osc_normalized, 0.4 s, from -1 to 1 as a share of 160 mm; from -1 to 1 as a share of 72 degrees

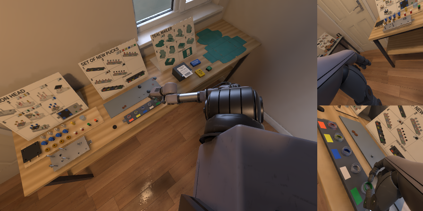R 317 -510 23, -1 -2 -100, 98 -18 0, 7, tips 15 30 108, 22 60 110, 5 44 68, -12 41 61, -27 38 55. L 320 310 187, 0 0 -100, -100 0 0, 96, tips 15 12 123, 26 -105 124, 5 -106 125, -16 -106 122, -40 -102 103. Base. Camera 176 -61 865, 11 -43 -89, -97 -25 0

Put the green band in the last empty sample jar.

[0.001, -0.004, -0.006, 0.007, -0.002, -0.001, 0.80, -0.008, -0.037, 0.009, 0.000, 0.025, 0.006, 0.000, 0.000, 0.000, 0.000, 0.000, 0.000, 0.000, 0.000, 0.000, 0.000, 0.000, 0.000, 0.000, 0.000, 0.000, -1.00, 0.000, 0.000, 0.000, 0.000, 0.000, 0.000, 0.000, 0.000, 0.000, 0.000, 0.000, 0.000, 0.000, 0.000, 0.000, 0.000, 0.000, 0.000]
